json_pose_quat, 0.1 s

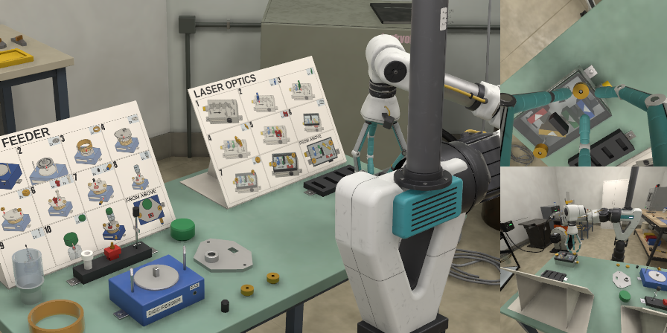R 431 -358 118, 2 -1 -100, 89 45 2, 38, tips 0 -26 199, 23 11 199, -21 14 200. Base. Camera -759 923 946, 72 -55 -42, -61 -79 1
{"arm": {"position": [0.431, -0.358, 0.118], "rotation": [0.013, 0.525, 0.851, 0.002], "gripper": 0.038, "thumb": [0.000, -0.026, 0.199], "index": [0.023, 0.011, 0.199], "middle": [-0.021, 0.014, 0.200]}, "base": [0.000, 0.000, 0.000]}

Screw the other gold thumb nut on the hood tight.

{"arm": {"position": [0.474, -0.350, 0.166], "rotation": [0.108, 0.522, 0.846, 0.026], "gripper": 0.068, "thumb": [0.000, -0.042, 0.200], "index": [0.036, 0.020, 0.199], "middle": [-0.036, 0.021, 0.200]}}
